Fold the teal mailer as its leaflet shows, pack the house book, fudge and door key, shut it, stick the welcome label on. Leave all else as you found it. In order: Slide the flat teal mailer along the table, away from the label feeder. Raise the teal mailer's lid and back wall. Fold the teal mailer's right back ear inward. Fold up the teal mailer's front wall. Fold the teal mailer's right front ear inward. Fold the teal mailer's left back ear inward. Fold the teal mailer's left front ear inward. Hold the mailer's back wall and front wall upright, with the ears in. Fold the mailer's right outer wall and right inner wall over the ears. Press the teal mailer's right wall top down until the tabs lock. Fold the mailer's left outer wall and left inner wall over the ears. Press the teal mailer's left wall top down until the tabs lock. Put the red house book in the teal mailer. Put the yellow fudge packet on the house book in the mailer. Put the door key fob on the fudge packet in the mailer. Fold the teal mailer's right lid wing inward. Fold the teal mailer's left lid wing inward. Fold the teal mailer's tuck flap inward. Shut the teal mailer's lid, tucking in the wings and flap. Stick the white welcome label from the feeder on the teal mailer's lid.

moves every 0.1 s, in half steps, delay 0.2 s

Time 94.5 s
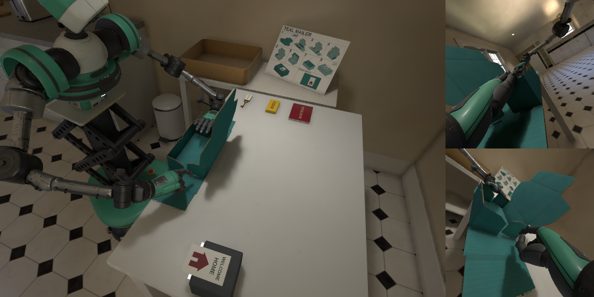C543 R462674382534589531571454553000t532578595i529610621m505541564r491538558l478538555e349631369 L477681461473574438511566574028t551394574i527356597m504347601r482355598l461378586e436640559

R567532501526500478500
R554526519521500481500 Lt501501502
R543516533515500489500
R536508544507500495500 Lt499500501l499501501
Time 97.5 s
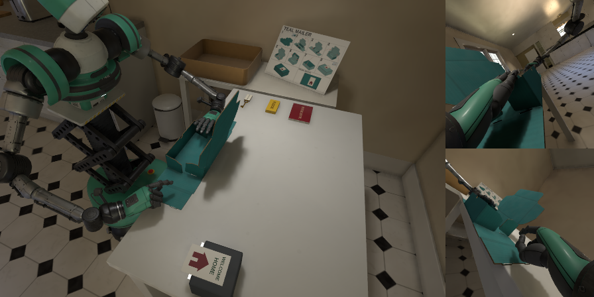C543 R443677374560571537563430533000t532578595i529610621m505541564r491538558l478538555e330640376 L477681460473574438511566574028t551394574i527356597m504347601r482355598l459376581e437640559

R423524514500514494500 Lt500501502l500503503
R439524514501510496500e447518560 Lt502502502l500502503
R443522515501510496500e454518561 Lt501501502l499500500
R458516509e468510544 L497512500l499500500
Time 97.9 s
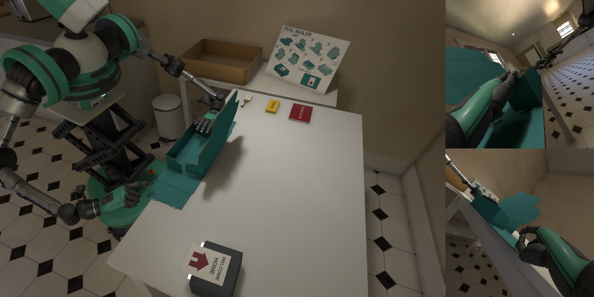C543 R425681377567568530563427527000t532578595i529610621m505541564r491538558l478538555e310642387 L478681461473574438511566574028t549395574i527356597m504347601r482355598l461377584e437640559

R481508505 Ll499501502
R498502499500500500500 Ll499501502
Ll500502503
Ll499501501
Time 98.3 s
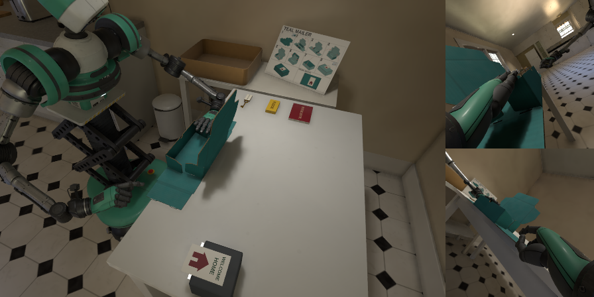C543 R418684378569567527562425525000t532578595i529610621m505541564r491538558l478538555e303645396 L477680461473574438511566574028t549395575i527356597m504347601r482355598l460376583e436640559

Lt502501501l499502502
R502504501 Ll499502502
R495534503501504498500 L497514500502500504500l498501501
R489566507502506494500 L493514502502500507500
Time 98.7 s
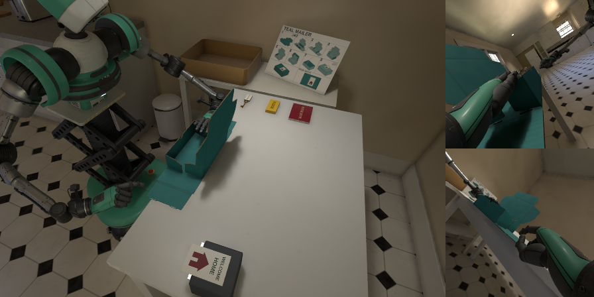C543 R418684378569567527562425524000t532578595i529610621m505541564r491538558l478538555e304645396 L477680461474574438512567574028t549395575i527356597m504347601r482355598l461377586e436640559

R501572498502506491500 L492514504504500508500l498500499
R522554487502506491500 L492514504504500508500t502501501l499501499
R537530481502504494500e545522493 L493514502502500507500l499500499
R542510481 Ll498500498
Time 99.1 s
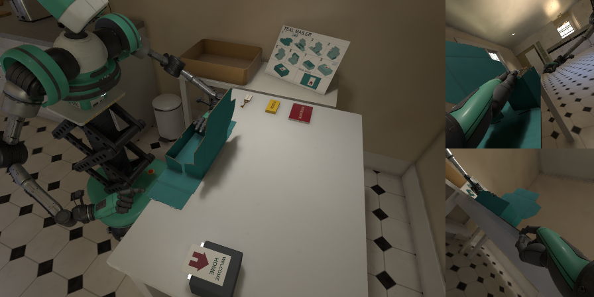C543 R418695378573563525559422521000t532578595i529610621m505541564r491538558l478538555e307650402 L476680461472574438510566574028t549394574i527356597m504347601r482355598l460378586e436640560

R534494484500498500500 Ll498500498
R525488489499496502500 Lt502502501l498499497
R514474493499494502500 Ll498498495
R509458492500492500500 Ll498497494
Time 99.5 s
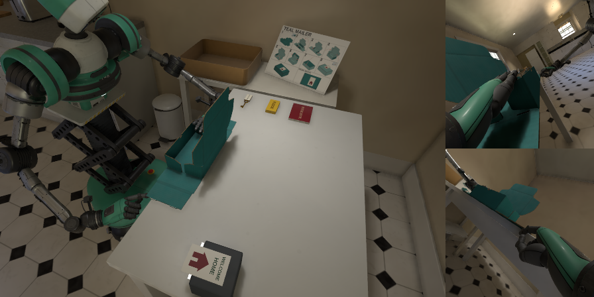C543 R425696375575561526558421520000t532578595i529610621m505541564r491538558l478538555e315654400 L476680461471573438509566574028t550394574i527356597m504347601r482355598l461379587e436640560

R513442490500482503500i500500501 Ll498497494
R525434489499472504500 Ll498497493
R535438493500464503500e548470433 Lt501501502
R538450495501462498500i500501499e566476440 Lt502502503l499497493
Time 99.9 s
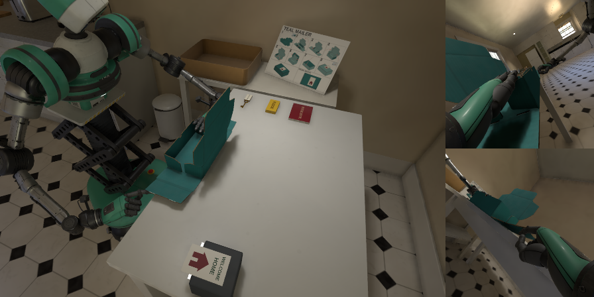C543 R427687374571562533556422526000t532578595i529610622m505541564r491538558l478538555e316651394 L476680461471573438509566575028t550394573i527356597m504347601r482355598l460376584e436640560

R538456498501462498500 Lt501501503l500502500
R541454503500462500500 Ll500501500
R548450509496462505500 Lt501502503l500501502
R554444514492462509500 Ll501500501
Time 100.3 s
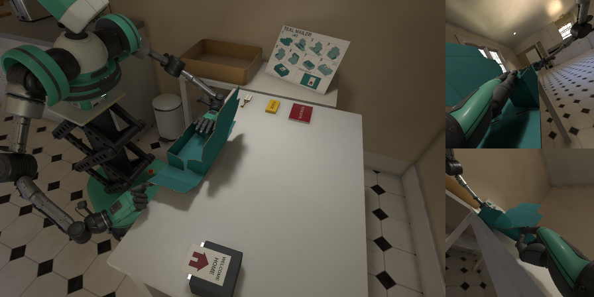C543 R435677374560562550547421540000t532578595i529609622m505541564r491538558l478538555e328646382 L476681461470573439508566575028t550394574i527356597m504347601r482355598l459375579e436640560

R554444522488466511500 Lt501503503l501501503
R554446532487470510500i500503499 Lt500502503l501501503
R551452542487476510500 Lt502502503l500501503
R551456551484478510500 Lt501502503l500501503
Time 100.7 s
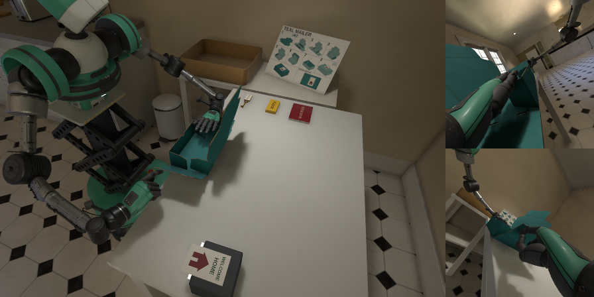C543 R444666378542568560539427556000t532578595i529608622m505541564r491538558l478538555e346641376 L476680461470573439508566575028t550394574i527356597m504347601r482355598l459375580e436640560

R550466558485480508500 Ll500502503
R549474562486482507500
R539486556491488505500 Lt503502502l500501501
R528496544495494503500e520496504 Lt503502502l500501501
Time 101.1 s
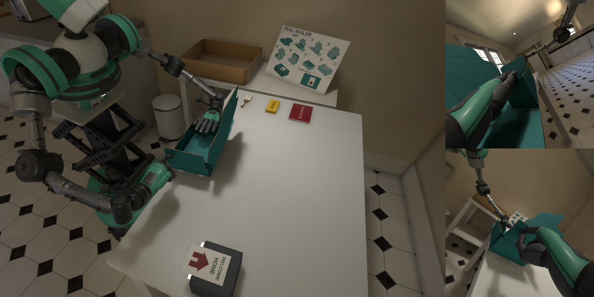C543 R453658388528576558533435569000t532578595i529610621m505541564r491538558l478538555e359637375 L476680461470573439509566575028t549394575i527356597m504347601r482355598l460376583e436640560

R515502526i500502499
hold
Lt503502501l499501501
Ll499501502
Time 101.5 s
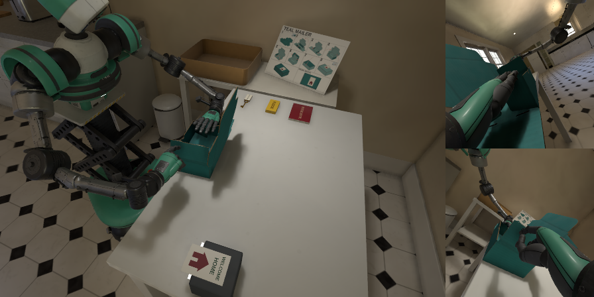C543 R458657396524579557531439572000t532578595i529611621m505541564r491538558l478538555e364636376 L476681461471573439509566575028t550395575i527356597m504347601r482355598l460377584e436640560

Ri500499501
Rt500495506i499498501m500499503r500500501 Lt502502502
Rt498476522i496497502m500499520r500496511l501498504 Lt501501502
Rt490440532i496496503m499522551r499505541l501497525
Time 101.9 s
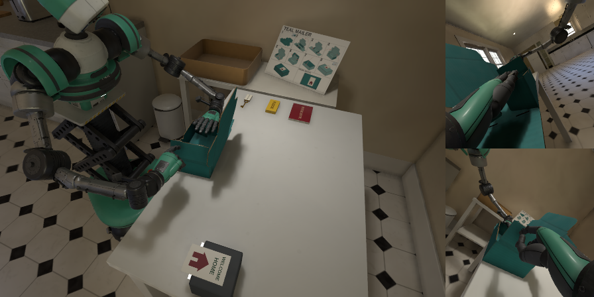C543 R458657396524579557531438572000t532578595i529611621m505540564r491538558l478538555e364636376 L476680461471573439509566575028t550395574i527356597m504347601r482355598l460376584e436640560

Rt486426523i496496503m499554555r497541560l498518549 Lt501501502
Rt486438506i496497501m499564536r495568548l493558545
Rt491463496r496558520l492566521
Ri497501500m500520500r501533500l498543499
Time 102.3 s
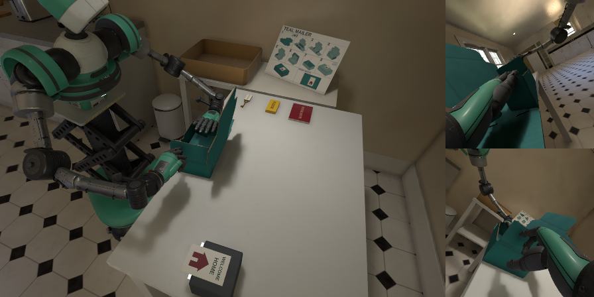C543 R458657396524579557531438572063t522512628i524606624m504574623r487557615l477543596e364636376 L476680461471573439509566575028t550394574i527356597m504347601r482355598l460377585e436640560

Ri498504499r501513498l500517494 Lt502502501
Ri498504498m500503499l501507496
Ri499503499 Lt503502502
Lt502502502
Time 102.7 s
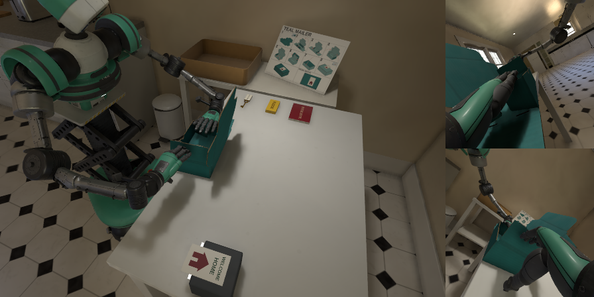C543 R458658396524579557531438572096t516488623i521605625m504606626r487606622l472601604e364636376 L476680461471573439509566575028t549394574i527356597m504347601r482355598l460377585e436640560

Ri501503499 Lt501501502
R503500503t499510502i501497501m500497500r500497500l499497502 Ll499501501
R510496506500496500500t499515502i501491501m500491500r500491500l499492504
R521492510501492498500t500517501i501488501m500488500r500489500l500490505
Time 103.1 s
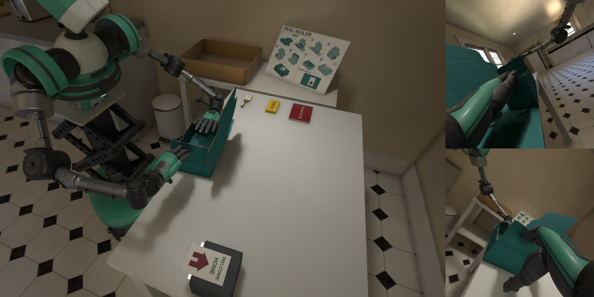C543 R458658396524579557531438572096t515488623i520605624m504607625r487607622l473601604e364636376 L476680461471573439509566575028t550394574i527356597m504347601r482355598l460377585e436640560

R525492513501490498500t500513500i500489500m500488500r500489500l500490503 Lt501502502l499502501
R524494515500490500500t500505500i500490500m500488500r500489500l500491502
R521496518500490500500t500505500i500491500m500488500r500489500 Lt502502502
R519498518502490501500t500509500i500499500m500499500r500494500l500501500 Ll499502502
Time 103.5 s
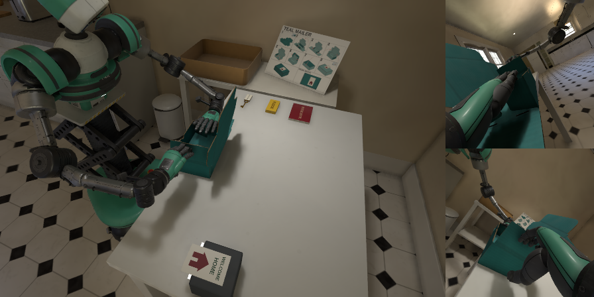C543 R461656398522578559527437573069t515507624i521590626m504593625r487594622l472589609e369635378 L476681461471573439509566575028t549394574i527356597m504347601r482355598l460378586e436640560

R516502521t501515499i500499500m500501500r500497500l500501500 Lt502501502l499501501
R515504523500498500500t501518498i499496500m500499500r500498500l500499500
R511510525t500495500i500499500m500495500r500497500 Lt501502502l500501501
R508512525m500496500
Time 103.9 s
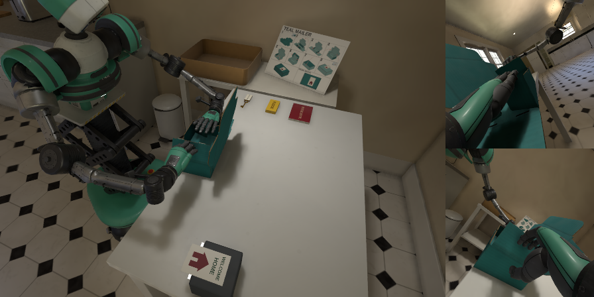C543 R464655401518578560523437574050t515519624i521582626m504586625r487585622l472587609e376634380 L476681461471573439509566575028t550394574i527356597m504347601r482355598l460379586e436640560

R507516526 Ll500500501
R508518525497500500500i500504500 Lt502502503
R508518525t500499500i500505500m500501500
R508518522497500500500 Lt501501502l500499500
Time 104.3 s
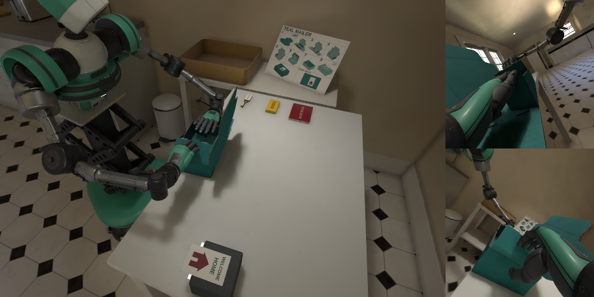C543 R466657406519578560523437574053t515512624i521579625m504582625r487583622l472585609e376635382 L476680461471573439509566575028t548394574i527356597m504347601r482355598l460378586e436640560

Ri500504499 Lt501502502
R503508505499500502500i500500499
Ri500499500 Lt502502502l499501501
Ri500498501 Lt502501502l499502502
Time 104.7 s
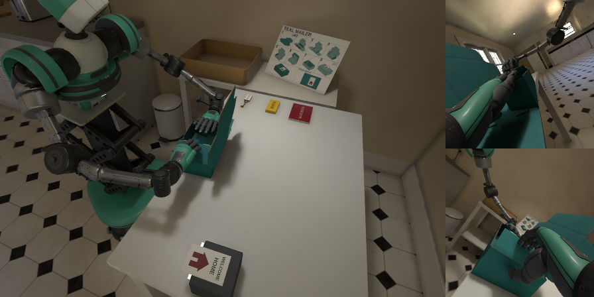C543 R467660409519578559523438575056t515511624i521584625m504581625r487583622l472585609e376637383 L476680461471573439509566575028t548394574i527356597m504347601r482355598l461376585e436640560

Rm500502501
R506504502493500502500 Ll499501500
R513508503478498508500m499502501 Ll499500499
R518512507467498511500 Lt502502502
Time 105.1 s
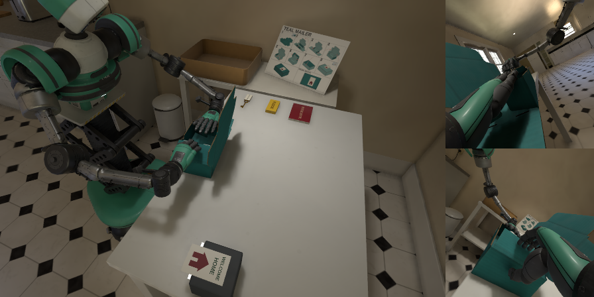C543 R467660409518579559523438575056t515511624i521582626m504582625r487583622l472585609e376637383 L476680461471573439509566575028t550394574i527356597m504347601r482355598l461378586e436640560

R515514510461498512500m499500501 Ll499500500
R507518511461500512500 Lt503503502
R505520509461500512500e505480491
R504518508469500508500m500499500e505482491 Lt502502502
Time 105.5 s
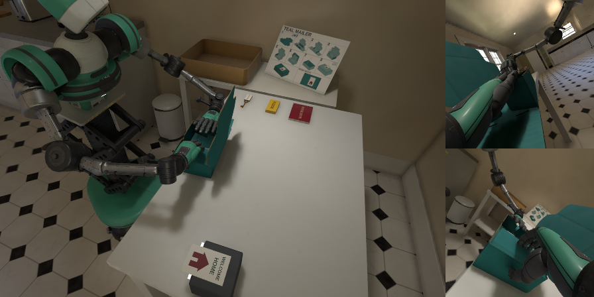C543 R469663410512591540525458587056t515511624i521582626m504584626r487583622l472585609e379633382 L476681461470573439508566575028t550394574i527356597m504347601r482355598l460378585e436640560

R502512504483500504500 Ll499500500
R502506501 Lt501501502
Rm501499500
Lt500501502
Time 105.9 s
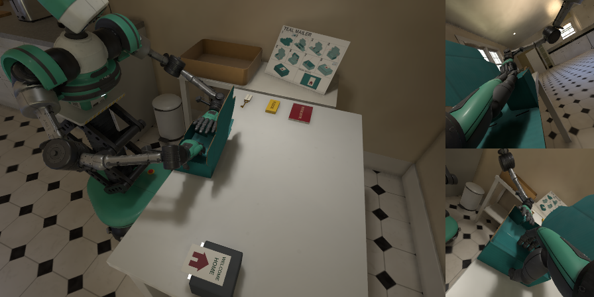C543 R469666411507597524527475593056t515511624i521582626m503583626r487583622l472585609e380630381 L476681461470573439508566575028t550394574i527356597m504347601r482355598l460377585e436640560

R501502498499500502500t500502500r500498500l500499500
R500510497492500504500t500505500r500495500l500496500
R500520497482500506500t500505500r500495500
R500526497479500506500t500505500m500499500r500495500l500496500 Lt502502502
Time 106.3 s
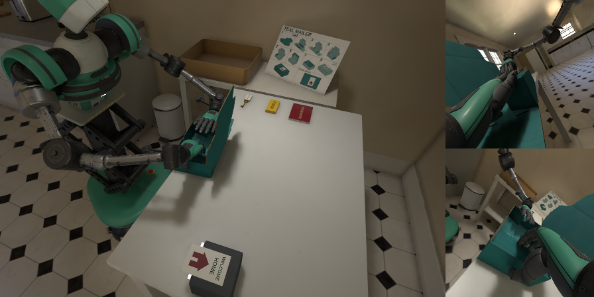C543 R469666411507597523527476593055t515512624i521582626m504584626r487582622l472584609e380630381 L476681461470573439509566575028t549394574i527356597m504347601r482355598l460377585e436640560

R500528497479500506500t500504500r500499500l500496500
R500530497482500506500t500504500l501496500
R501530496485500506500t500501500i500499500m500499500r500499500l501500500
R501526496486500504500t500504499i500496499m500498499
